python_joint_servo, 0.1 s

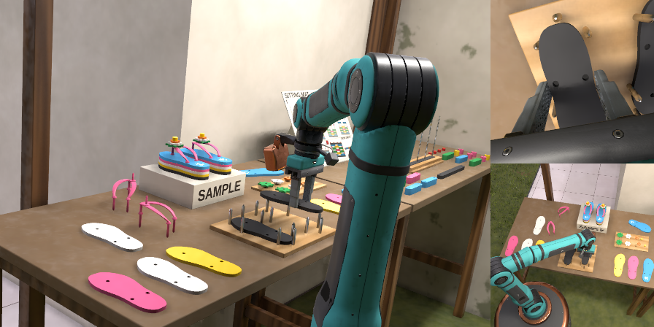R joints 28 -12 120 0 72 -47, 466 -216 79, 0 0 -100, -32 95 0, 51. Camera -636 732 526, 80 -55 -25, -54 -83 11
arm.servo_j([0.490, -0.206, 2.093, 0.004, 1.254, -0.822])
arm.gripper.move(0.051)

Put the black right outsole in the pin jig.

arm.servo_j([0.491, -0.201, 2.109, 0.004, 1.234, -0.814])
arm.gripper.move(0.048)
